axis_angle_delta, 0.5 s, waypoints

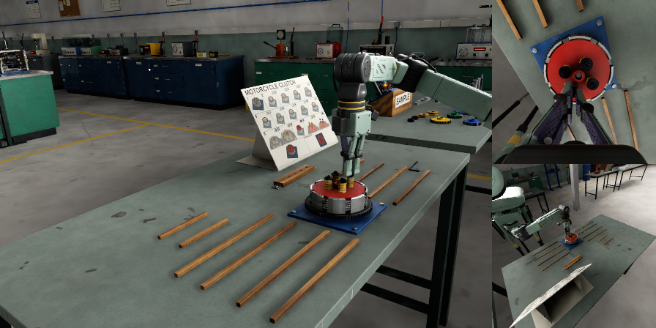R 451 475 118, 0 0 -100, 99 -10 0, 4. Base. Camera -206 1265 468, 77 -55 -31, -59 -80 -4

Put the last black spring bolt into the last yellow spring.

position: 0.0 -0.1 0.0; rotation: 0.00 0.00 -1.00 67.8; gripper: 0.0
base: 0.0 0.0 0.0
